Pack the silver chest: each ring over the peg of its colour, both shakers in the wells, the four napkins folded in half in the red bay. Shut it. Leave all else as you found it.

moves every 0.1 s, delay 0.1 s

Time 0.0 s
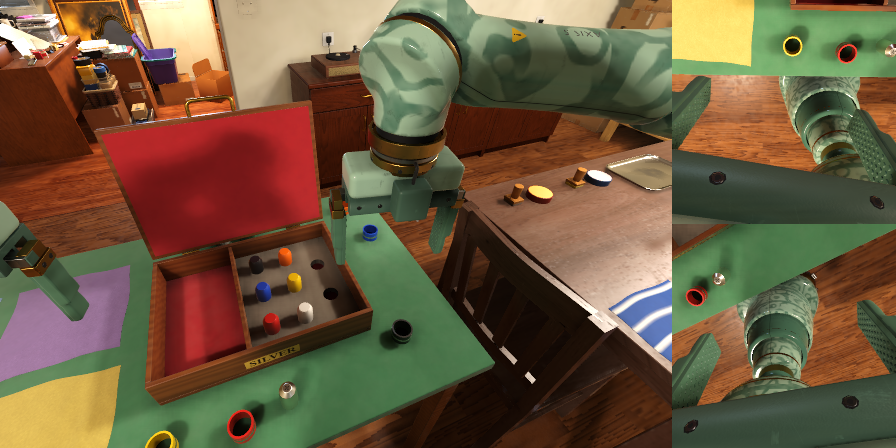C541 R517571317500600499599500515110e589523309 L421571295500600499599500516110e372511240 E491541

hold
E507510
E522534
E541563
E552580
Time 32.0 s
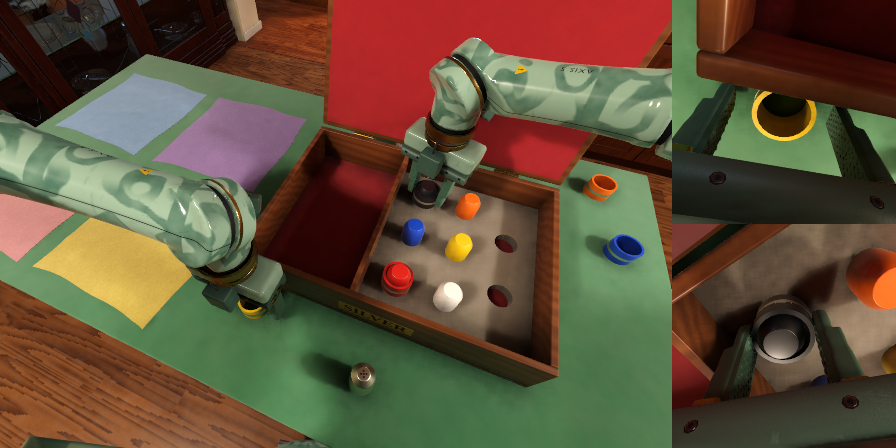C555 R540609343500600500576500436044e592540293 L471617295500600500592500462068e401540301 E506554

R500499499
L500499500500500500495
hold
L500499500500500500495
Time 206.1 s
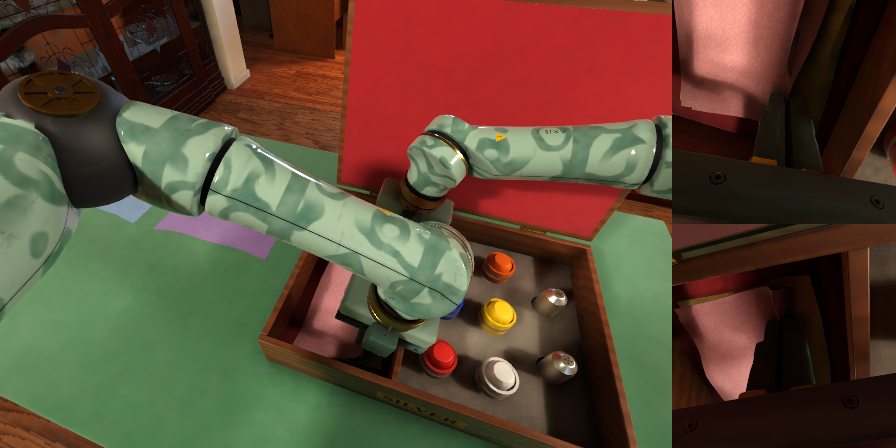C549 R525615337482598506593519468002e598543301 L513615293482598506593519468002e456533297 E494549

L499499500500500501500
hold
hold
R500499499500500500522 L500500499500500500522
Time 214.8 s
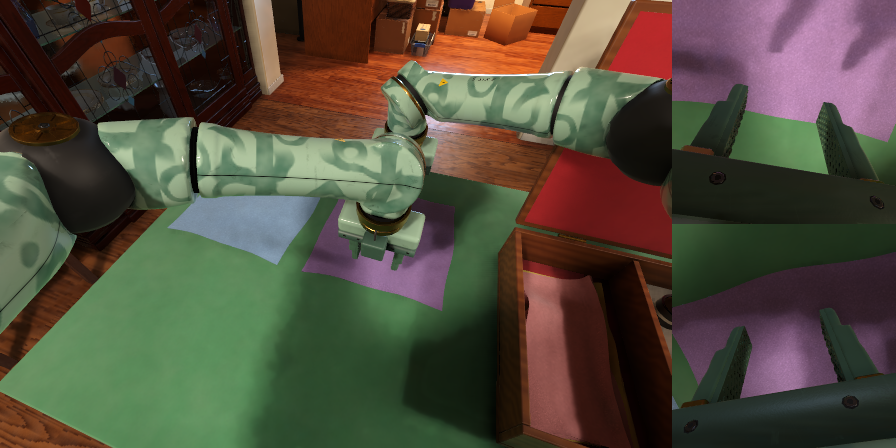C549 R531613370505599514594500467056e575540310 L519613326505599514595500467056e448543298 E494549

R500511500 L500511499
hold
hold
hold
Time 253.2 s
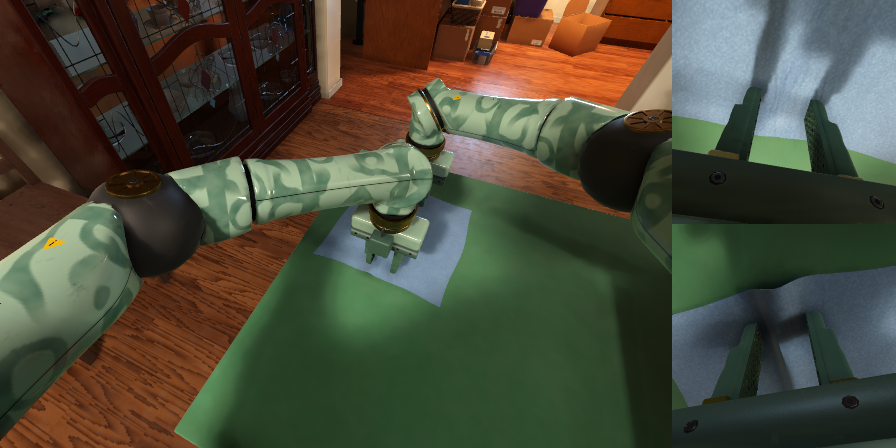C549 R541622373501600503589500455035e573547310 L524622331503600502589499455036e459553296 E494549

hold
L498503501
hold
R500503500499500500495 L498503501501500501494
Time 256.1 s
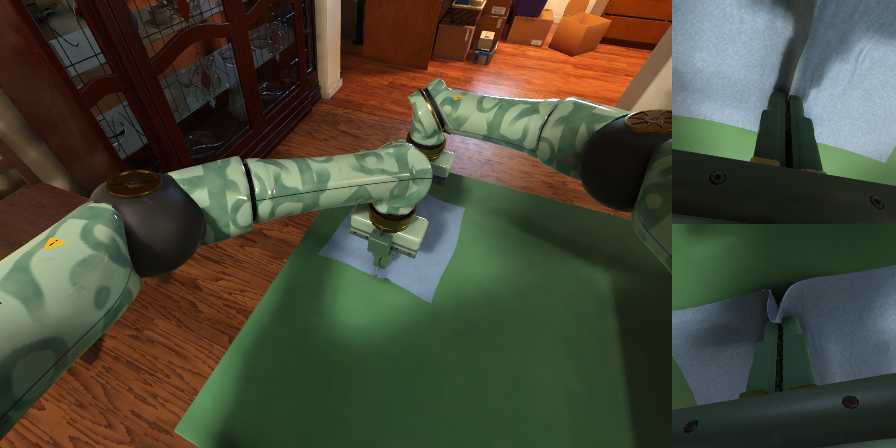C549 R541622373501600503589500455002e573547310 L524622331502600503589500455002e459553296 E494549

R500485500 L500485500
R500477500 L500478499
R500471499 L500472499
R500468499 L500468499
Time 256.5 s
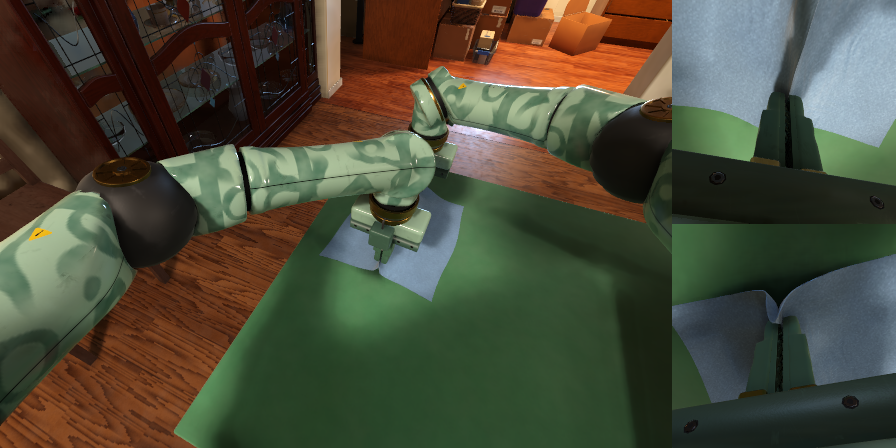C549 R541616373501600503589500455002e574543310 L523616331502600503590500455002e458549296 E494549

R500467499 L500467499
R499466499 L500466498
R497466498 L499466498
R496466496500499500500 L497467496500499500500
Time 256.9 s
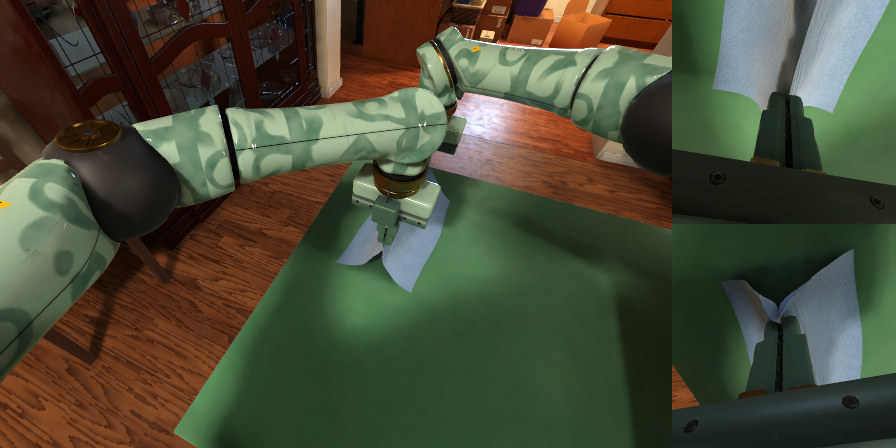C549 R541602373501600503589500455002e576535309 L523602330502600503589500455002e457541297 E494549

R494467494500498500500 L495468494
R492468493499498500500 L494468492499498500500
R489469491499498500500 L492469490
R486471488499498500500 L489471488499498501500
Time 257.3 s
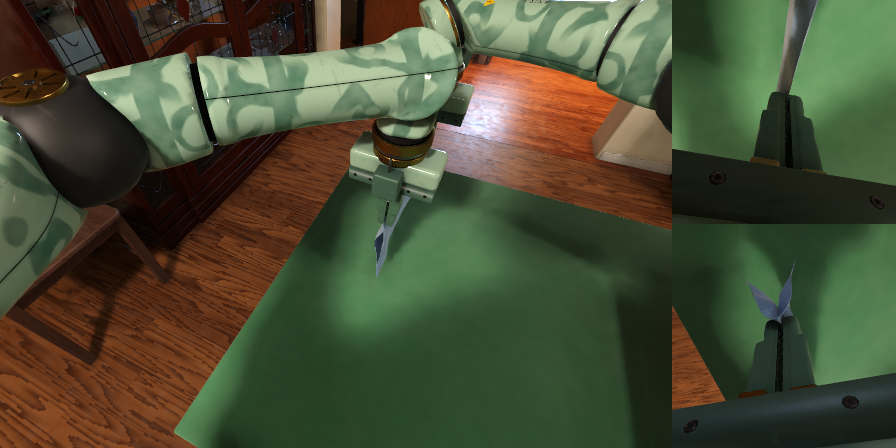C549 R538588371501600502590500457002e577526308 L522588328502600503590500457002e453532298 E494549

R483475485500497500500 L487474484499497501500
R480479483500497500500 L484478481499497501500
R478483480499498500500 L482482479499497500500
R476486479499497501500 L480486478499497500500
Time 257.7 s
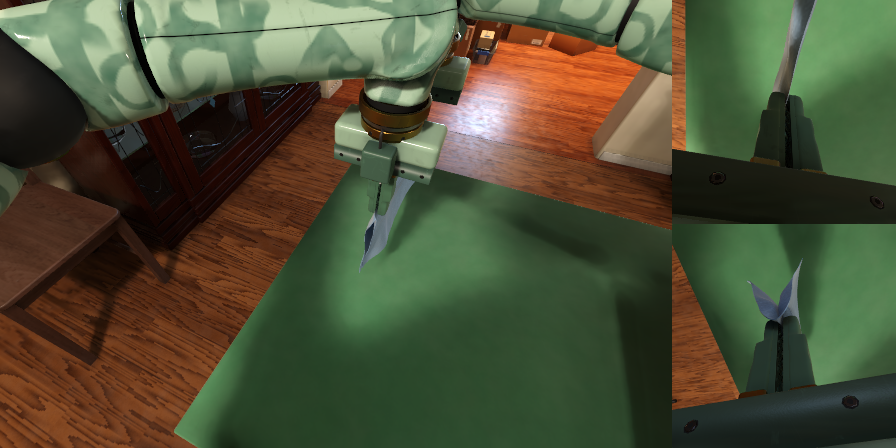C549 R531577365501600502592500460002e577519307 L516577322501600502592500460002e446523297 E494549

R476490478499497501500 L479489476
R476491477499498500500 L479491475498498501500
R475493476499498500500 L479493475498497501500
R476494477499498501500 L479494475
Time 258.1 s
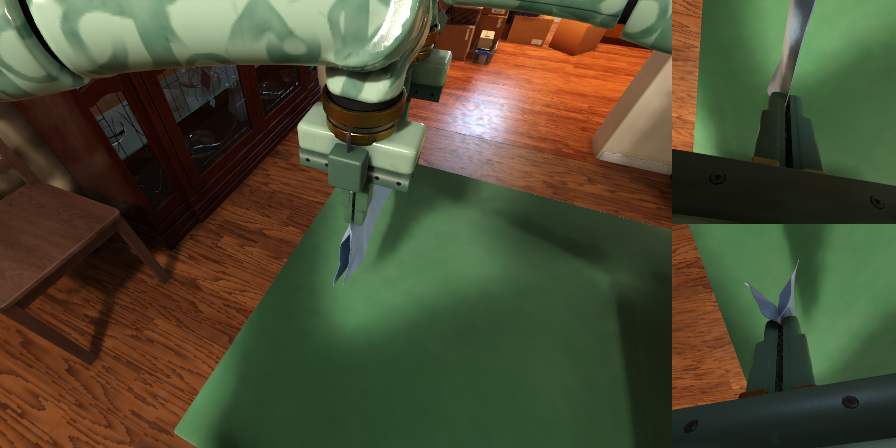C549 R521572355501600501593500464002e575515306 L507571312500600501593500463002e435516296 E494549

R479494480499498501500 L481495478499499500500
R482495484 L485495481499499500500
R487497488500499500500 L489497486
R491498491 L492498490
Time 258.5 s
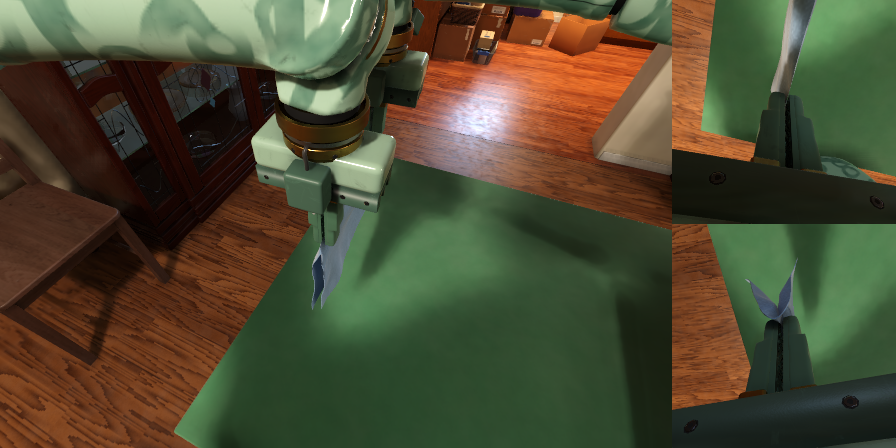C549 R512569347500600500594500466002e572513306 L499569303500600500594500466002e426512293 E494549

L496499495
L499499498500499500500
R500499500
hold
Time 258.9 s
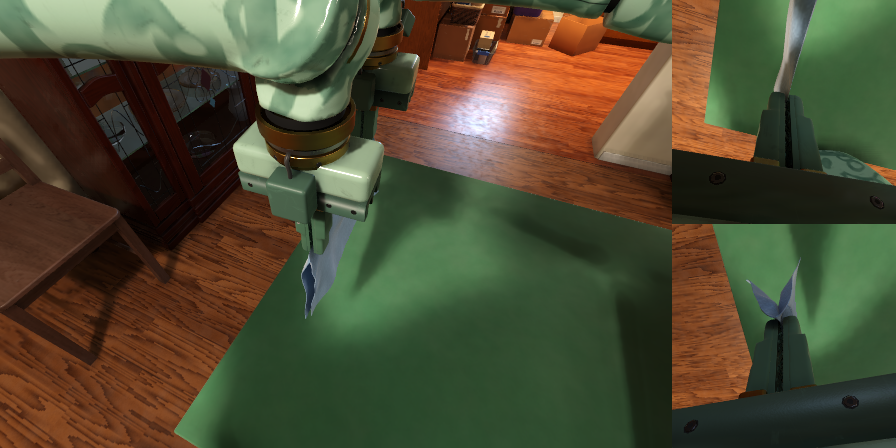C549 R510569345500600500594500467002e571513306 L497568301500600500594500466002e424511292 E494549

L500500499
hold
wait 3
B499499500
B498496500
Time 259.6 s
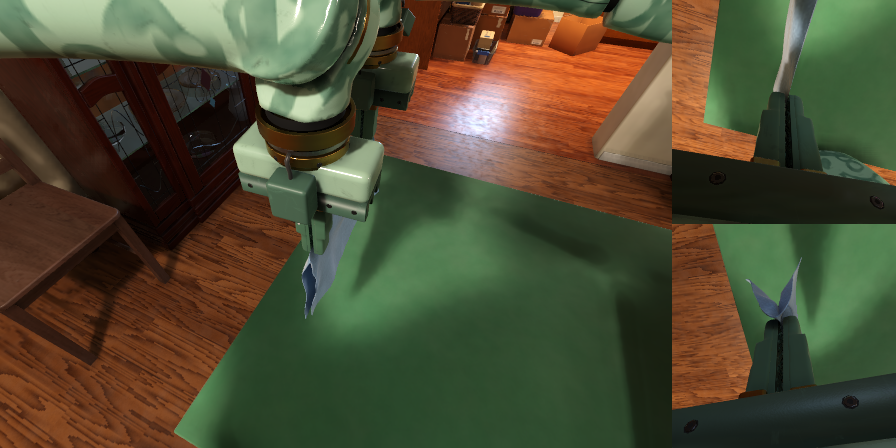C549 R510569345500600500594500467002e571513306 L497569301500600500594500467002e424511292 E494549

B496491499
B493487498
B490482498
B488478498
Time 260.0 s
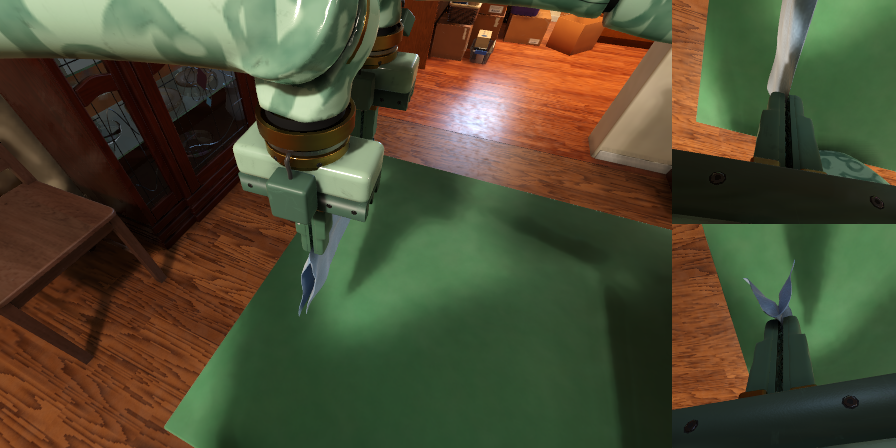C549 R510569345500600500594500467002e570513306 L497569301500600500594500467002e423511292 E494549

B486474498
B484471497
B482467496
B480463496
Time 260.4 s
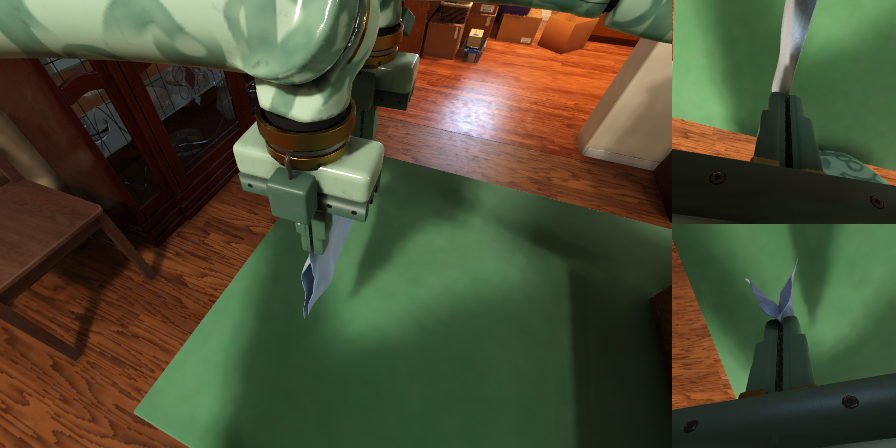C549 R510569345500600500594500467002e569513307 L497569301500600500594500467002e422511293 E494549

B479460496
B477458495
B476456495
B475453495
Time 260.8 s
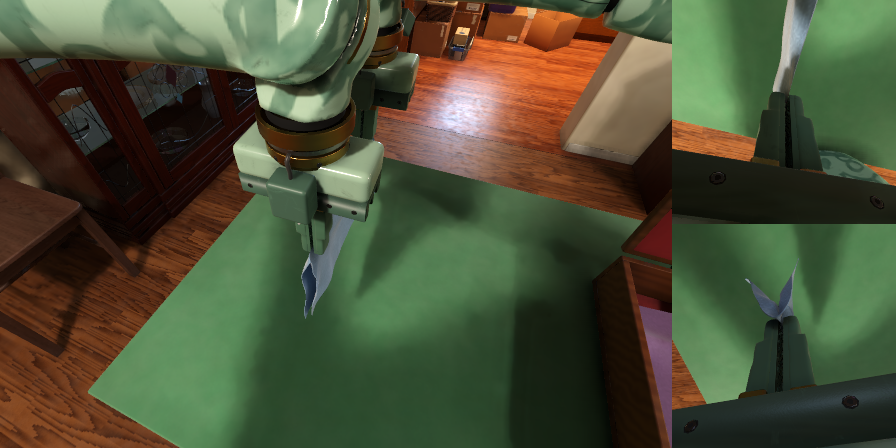C549 R510569345500600500594500467002e569513307 L497569301500600500594500467002e421511293 E494549

B474452495
B473450495
B473450495
B473449495
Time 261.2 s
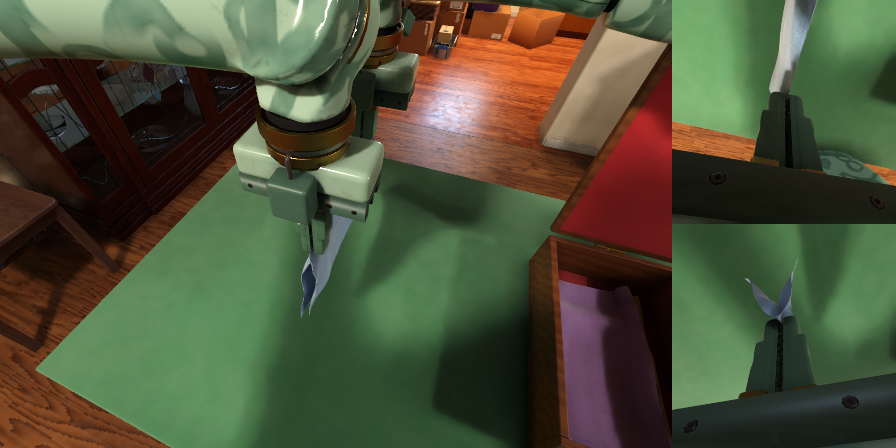C549 R510569345500600500594500467002e568513307 L497569301500600500594500467002e421511293 E494549

B473449494
B473450494
B473451495
B473451495
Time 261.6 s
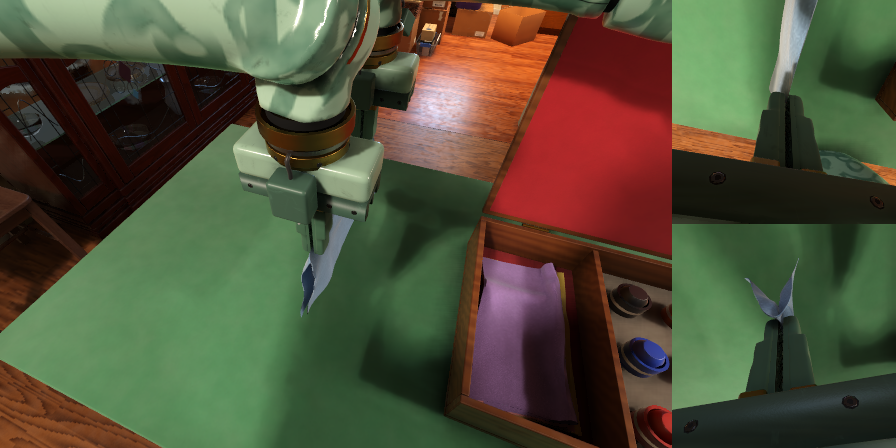C549 R510569345500600500594500467002e568513307 L497569301500600500594500467002e421511293 E494549

B474453495
B476455495
B477457495
B478460496
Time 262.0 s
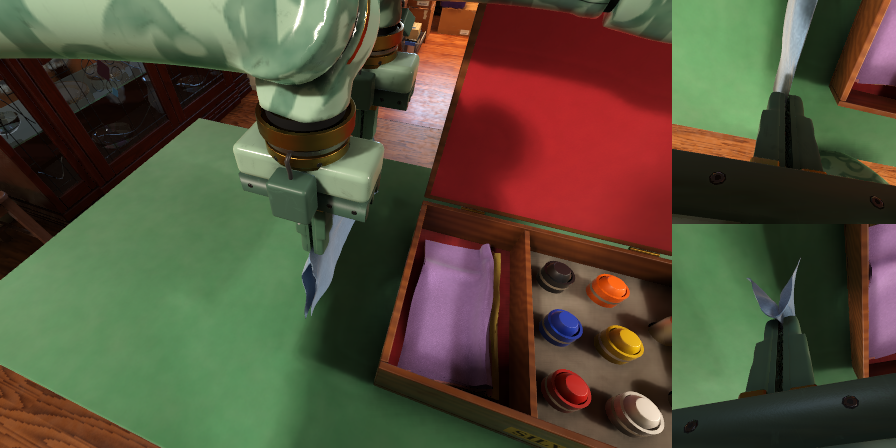C549 R510569345500600500594500467002e569513307 L497569301500600500594500467002e421511293 E494549

B480463496
B482466496
B484470497
B486473497
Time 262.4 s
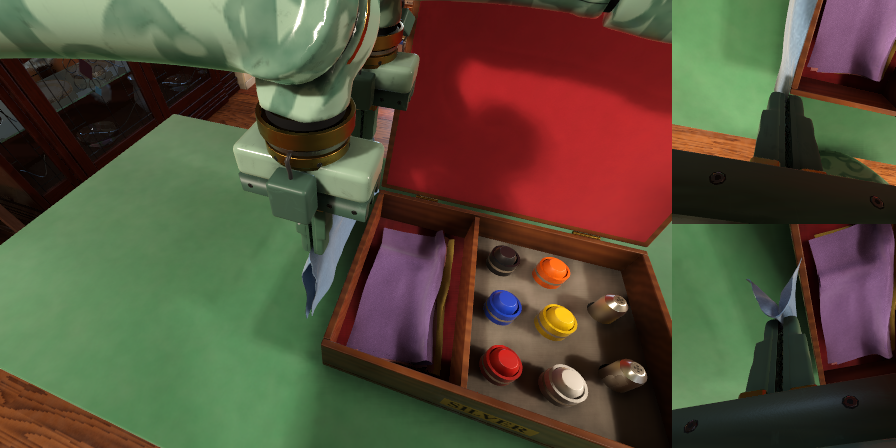C549 R510569345500600500594500467002e569513307 L497569301500600500594500467002e422511293 E494549

B488477498
B490481498
B492486498
B494490499
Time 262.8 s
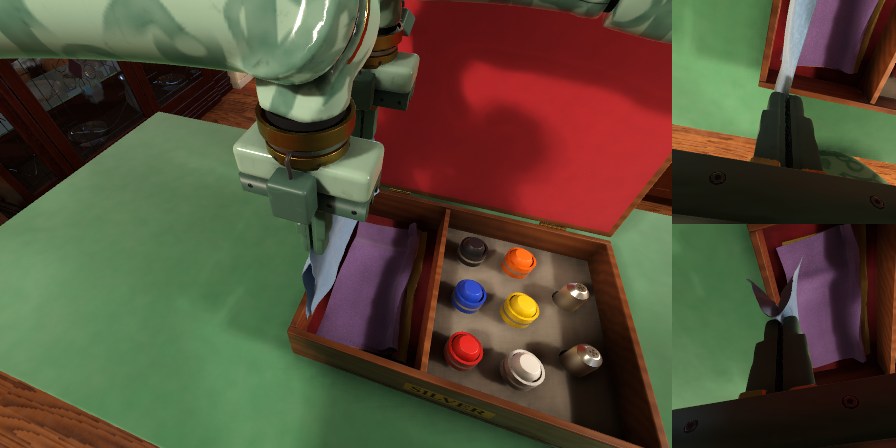C549 R510569345500600500594500467002e570513307 L497569301500600500594500467002e423511292 E494549

B497495500
hold
hold
hold
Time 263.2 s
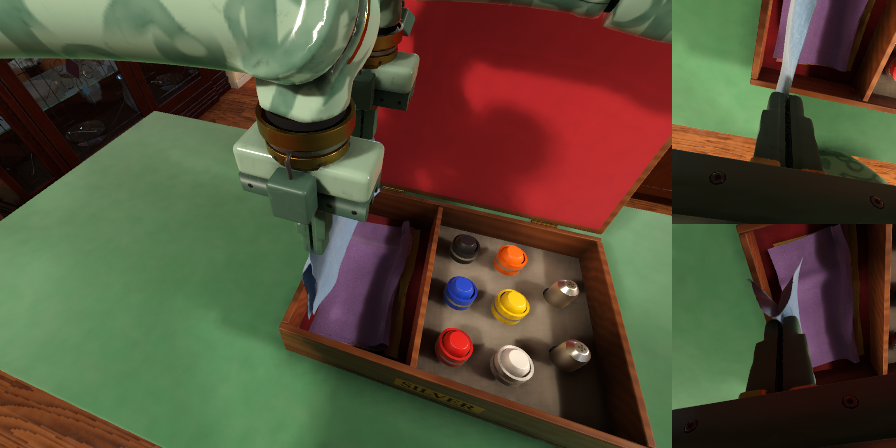C549 R510569345500600500594500467002e571513306 L497569301500600500594500467002e424511292 E494549

hold
hold
hold
hold
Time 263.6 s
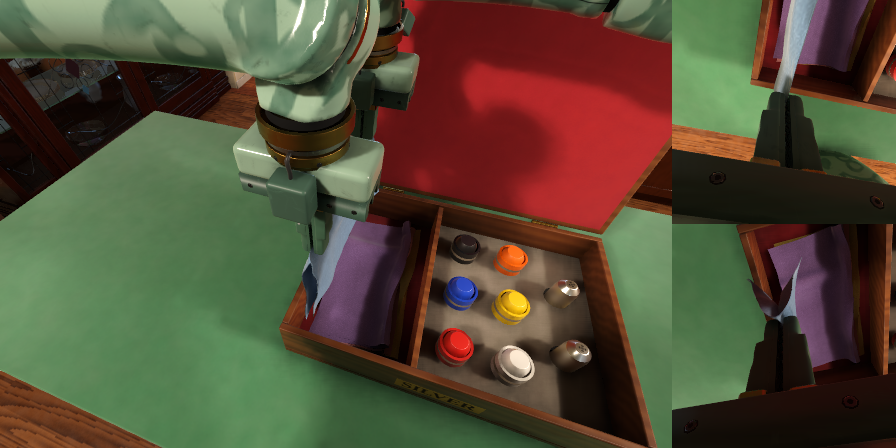C549 R510569345500600500594500467002e571513306 L497569301500600500594500467002e424511292 E494549

hold
hold
hold
hold
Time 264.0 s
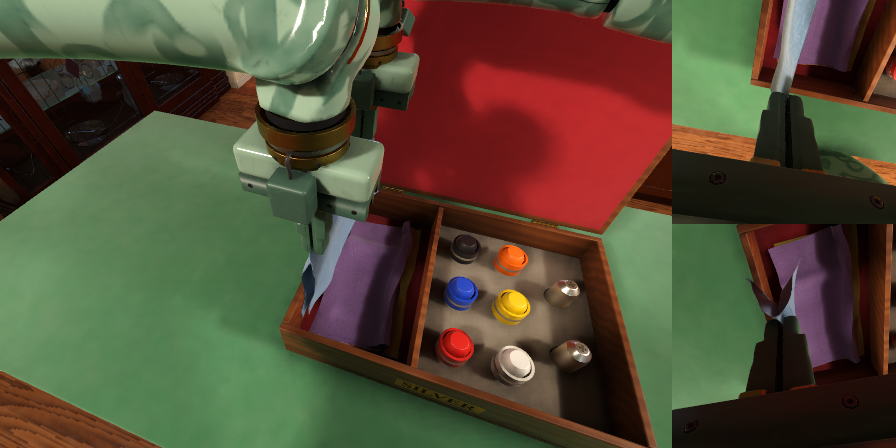C549 R510569345500600500594500467002e571513306 L497569301500600500594500467002e424511292 E494549

hold
hold
hold
hold
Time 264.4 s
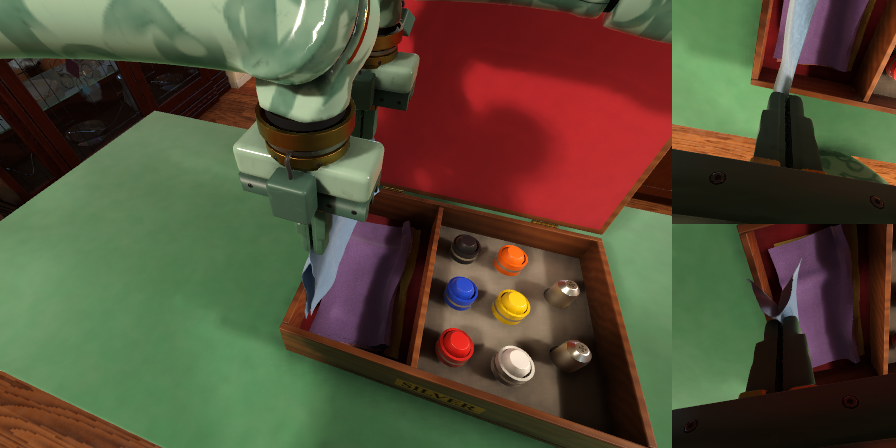C549 R510569345500600500594500467002e571513306 L497569301500600500594500467002e424511292 E494549

hold
hold
hold
hold
R502501500 L502501500
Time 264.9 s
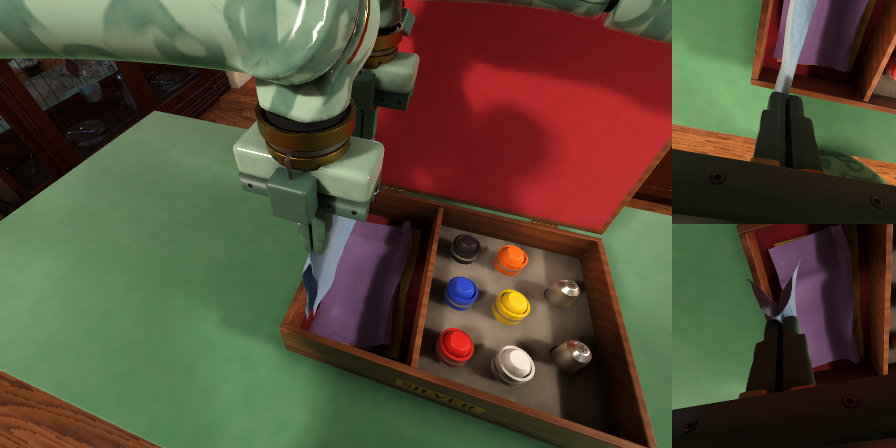C549 R510569345500600500594500467002e571513306 L497569301500600500594500467002e424511292 E494549

R505503501 L505503501
R508506502 L508506501
R510508502 L509508502
R509512502 L509512502
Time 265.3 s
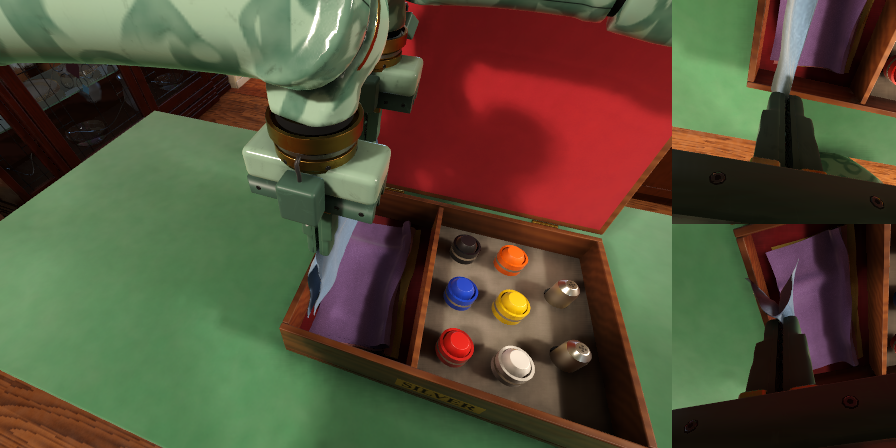C549 R512570345500600500594500467002e573514306 L499570301500600500594500467002e426512293 E494549

R507516502 L507516502
R502519502 L502519502
R497519503 L497519503
R492517503 L492518503
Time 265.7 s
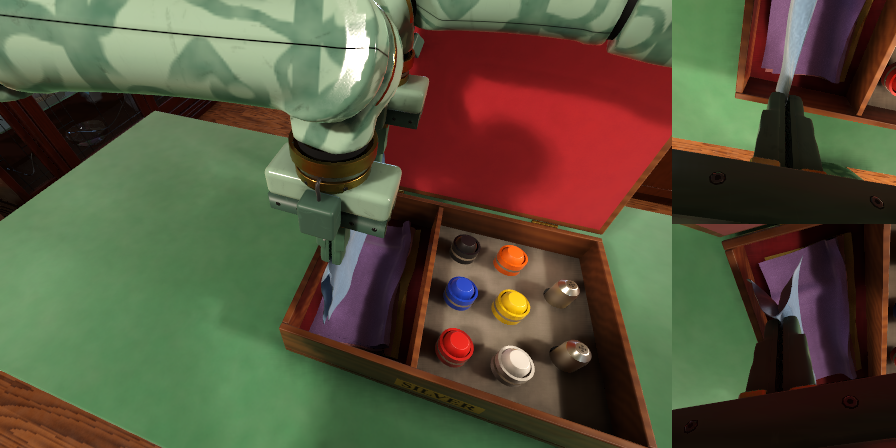C549 R514577346500600500594500467002e575517307 L501577302500600500594500467002e429516295 E494549

R489516503 L489516503
R488515504 L488515503
R489515504 L489515503
R495516501 L494516501
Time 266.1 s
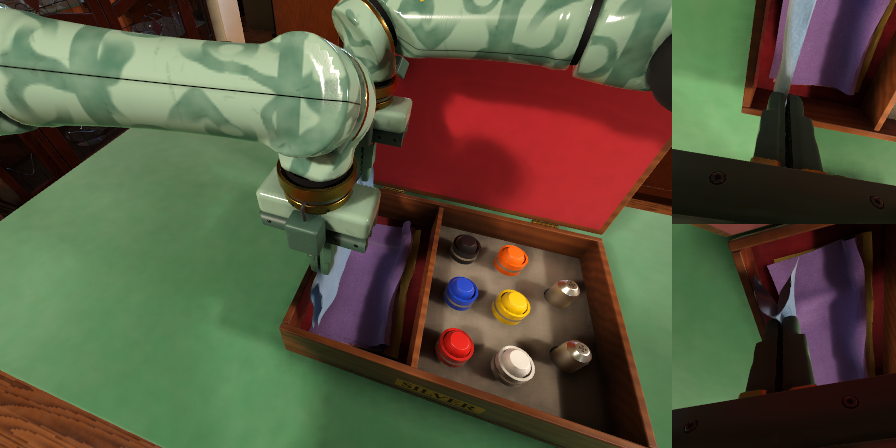C549 R510585348500600500594500467002e571522309 L497584304500600500594500467002e425522295 E494549

R502516498 L501516499
R510513496 L510514496
R515511494 L515511494
R517510494 L516510494e516510504
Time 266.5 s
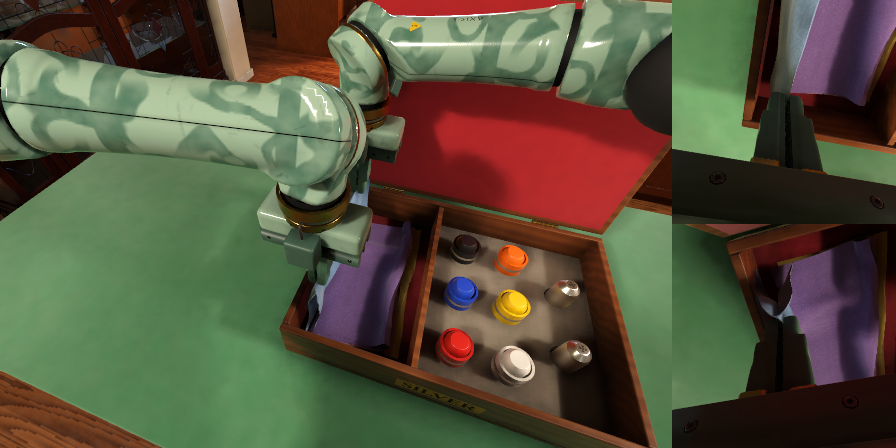C549 R511591348500600500594500467002e571526309 L498591304500600500594500467002e426526296 E494549

R516511494 L516511494
R514513494500500501500 L515513494501500501500
R514514494501500502500 L513514495501500502500
R513514495501500503500 L513514495501500503500
